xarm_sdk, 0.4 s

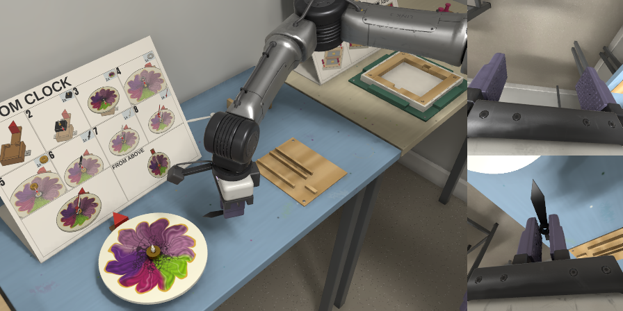R 466 -508 95, 0 0 -100, -45 -89 0, 14. L 447 -40 263, 0 0 -100, 0 -100 0, 94. Base. Camera 880 -57 798, -50 -54 -68, -74 68 1
right.set_servo_cartesian([466.4, -507.7, 94.8, -179.9, 0.3, -27.0])
right.set_gripper_position(124)
left.set_servo_cartesian([446.9, -39.6, 263.1, -180.0, 0.0, 0.0])
left.set_gripper_position(850)
base.move(0.0, 0.0, 0.0)

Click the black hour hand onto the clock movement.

right.set_servo_cartesian([552.6, -533.1, 106.5, -179.9, -0.3, -60.8])
right.set_gripper_position(0)
left.set_servo_cartesian([447.1, -39.6, 263.4, -180.0, 0.0, 0.0])
base.move(0.0, -0.2, 0.0)
